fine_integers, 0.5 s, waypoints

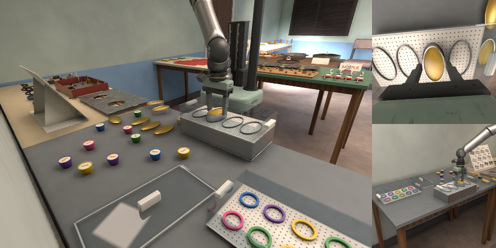R 438 268 112, -1 0 -100, 2 -100 0, 62. Base. Camera 1038 700 405, -63 -64 -43, -70 71 -4
43847,26804,11159,-31413,-257,113,6177,0,0,0

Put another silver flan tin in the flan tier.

43739,18174,17109,-31421,-37,11,6977,1,-2,0
